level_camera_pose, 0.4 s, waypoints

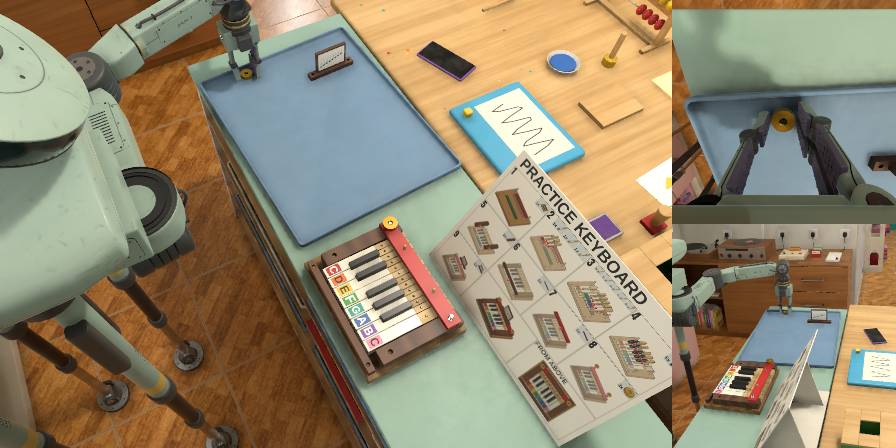R -228 983 1031, 0 100 0, 89 0 46, 35. Base. Camera 1012, 0 86 51, 100 0 0
R443746508500600500589500546035 B500500500

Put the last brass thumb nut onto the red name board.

R443746508500600500589500546000 B499500500
